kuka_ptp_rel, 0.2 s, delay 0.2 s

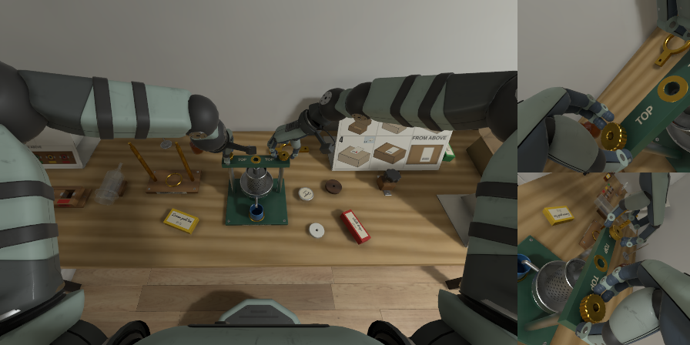R joints 127 21 32 91 2 -33 -77, 535 -72 218, 1 0 -100, 21 98 0, 36, tips 12 15 105, 20 63 106, 5 64 106, -8 33 55. L joints 125 19 56 107 57 12 -3, 534 87 218, -1 0 -100, -100 -2 1, 36, tips 13 -15 105, 20 -63 106, 6 -63 105, -8 -34 55. Torso joints 820. Base. Head 0 54. Camera 128 -1 693, 58 0 -81, 0 -100 0

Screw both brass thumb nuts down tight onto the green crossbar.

R: PTP_REL {A1 -2.56, A2 -3.15, A3 -0.81, A4 -6.78, A5 -3.38, A6 -9.84, A7 -6.59}
R: GRIP(26.9)
R: SET_thumb({thumb_x 0.1, thumb_y 5.8, thumb_z 0.0})
R: SET_index({index_x 0.0, index_y -5.8, index_z 0.0})
R: SET_middle({middle_x 0.0, middle_y -4.9, middle_z -0.5})
L: PTP_REL {A1 2.18, A2 -7.26, A3 -4.95, A4 -4.54, A5 0.65, A6 -8.96, A7 11.93}
L: GRIP(27.5)
L: SET_thumb({thumb_x 0.1, thumb_y -4.8, thumb_z 0.0})
L: SET_index({index_x 0.0, index_y 6.8, index_z 0.0})
L: SET_middle({middle_x 0.0, middle_y 4.9, middle_z 0.0})
